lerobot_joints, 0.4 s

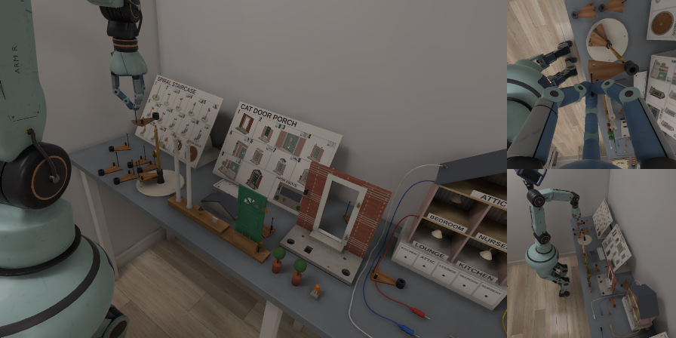R joints -27 -6 115 -4 63 71, 316 155 1116, 1 0 -100, 74 -68 0, 0, tips 0 -7 146, 7 4 146, -7 4 146. Torso joints 270. Base. Camera -152 -559 1418, 73 44 -52, 57 -82 10
{"j1.pos": -27.1, "j2.pos": -5.7, "j3.pos": 114.9, "j4.pos": -4.3, "j5.pos": 63.1, "j6.pos": 71.3, "grip.pos": 0, "thumb_x.pos": 0.0, "thumb_y.pos": -7.0, "thumb_z.pos": 145.9, "index_x.pos": 7.4, "index_y.pos": 4.4, "index_z.pos": 145.7, "middle_x.pos": -7.5, "middle_y.pos": 4.3, "middle_z.pos": 145.8, "t1.pos": 270.2, "forward.pos": 0.0, "left.pos": 0.0, "turn_left.pos": 0.0}

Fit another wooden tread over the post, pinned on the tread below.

{"j1.pos": -27.9, "j2.pos": -5.5, "j3.pos": 117.4, "j4.pos": -5.3, "j5.pos": 60.6, "j6.pos": 71.8, "grip.pos": 0, "thumb_x.pos": 0.0, "thumb_y.pos": 0.3, "thumb_z.pos": 142.3, "index_x.pos": -2.3, "index_y.pos": 0.0, "index_z.pos": 139.7, "middle_x.pos": 1.7, "middle_y.pos": -1.6, "middle_z.pos": 140.6, "t1.pos": 270.2, "forward.pos": 0.0, "left.pos": 0.0, "turn_left.pos": 0.0}
